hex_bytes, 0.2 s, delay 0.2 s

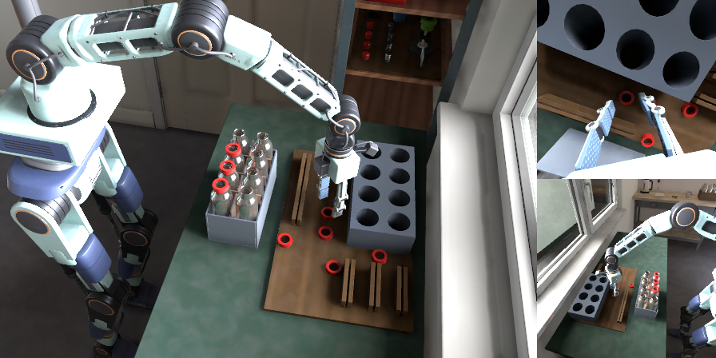R 168 1034 851, 0 100 0, 46 0 -89, 54. Base. Camera 1101, 1 75 66, 100 -1 0

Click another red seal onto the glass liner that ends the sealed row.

7FD7FF8B78008008009BC800800800
